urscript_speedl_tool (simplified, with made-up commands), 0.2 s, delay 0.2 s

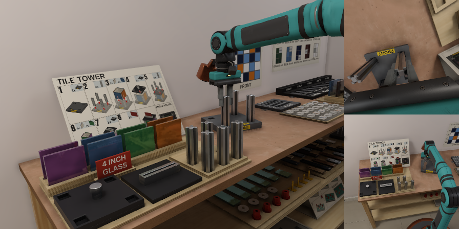R 190 253 1037, 0 100 0, -94 0 -35, 24. Base. Camera 371, -1 27 96, 100 5 0

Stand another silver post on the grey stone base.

speedl(in_tool([-0.002, -0.002, 0.003, 0.00, 0.00, 0.00]), a=5)
rq_move(255)
set_base([0.000, 0.000, 0.00])
